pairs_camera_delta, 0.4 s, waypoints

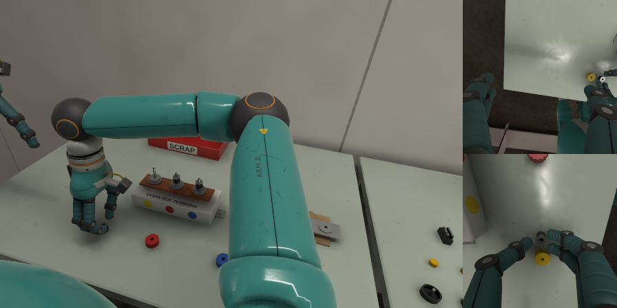R -272 139 581, -7 84 54, -26 51 -82, 20, tips 0 -19 146, 12 18 147, -12 18 147. L -469 -36 551, -6 84 55, 99 13 -9, 126, tips 0 75 145, 12 -74 147, -12 -74 147. Base. Camera 482, 6 -83 -55

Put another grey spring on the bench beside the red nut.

R: position x=+12 y=-64 z=-35 rotation rx=+0.0 ry=+0.4 rz=+0.3 grip=+1 thumb thumb_x=+0 thumb_y=-1 thumb_z=+0 index index_x=+0 index_y=+0 index_z=+0 middle middle_x=+0 middle_y=+1 middle_z=+0 | L: position x=+0 y=+0 z=+0
